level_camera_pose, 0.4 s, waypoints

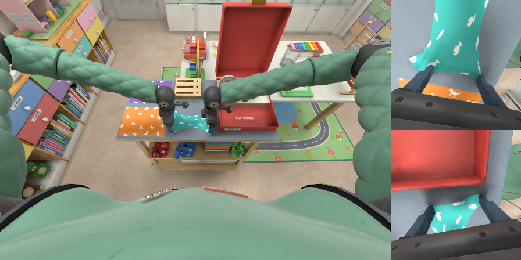R 71 679 422, -1 100 0, 14 0 -99, 92. L -126 679 423, 0 100 0, 0 0 -100, 90. Base. Head 0 60. Camera 1452, 0 87 49, 100 0 0
R518670355499600500514500401092 L469670356500600500500500400090 B500500500 E500500

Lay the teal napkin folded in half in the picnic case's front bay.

R519672356500600500509500400096 L468671356499600500499500400091
